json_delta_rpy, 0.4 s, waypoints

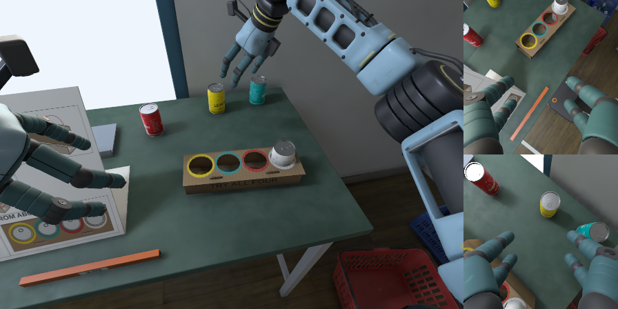R 660 -148 188, 32 27 -91, 65 -76 0, 70, tips 18 -43 131, 19 43 131, -19 44 131, -19 -43 131. L 329 120 258, 29 -41 -87, -82 -58 0, 70, tips 19 42 131, 19 -44 131, -19 -44 131, -19 43 131. Base. Head -12 48. Camera 132 -15 474, 66 -14 -74, -21 -98 0

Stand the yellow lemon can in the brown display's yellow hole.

{"right": {"position": {"x": 8.6, "y": 1.8, "z": 1.4}, "rotation": {"roll": -0.1, "pitch": -1.1, "yaw": -0.2}, "index": {"index_x": 0.0, "index_y": -0.4, "index_z": 0.0}, "middle": {"middle_x": 0.0, "middle_y": -0.4, "middle_z": 0.0}, "ring": {"ring_x": 0.0, "ring_y": 0.1, "ring_z": 0.0}}, "left": {"position": {"x": -0.8, "y": -0.3, "z": 0.3}, "rotation": {"roll": -0.1, "pitch": 0.0, "yaw": -0.1}, "thumb": {"thumb_x": 0.0, "thumb_y": -0.5, "thumb_z": 0.0}, "index": {"index_x": 0.0, "index_y": 0.3, "index_z": 0.0}, "middle": {"middle_x": 0.0, "middle_y": 0.3, "middle_z": 0.0}, "ring": {"ring_x": 0.0, "ring_y": -0.3, "ring_z": 0.0}}, "head": {"pan": 0.1, "tilt": 0.0}}
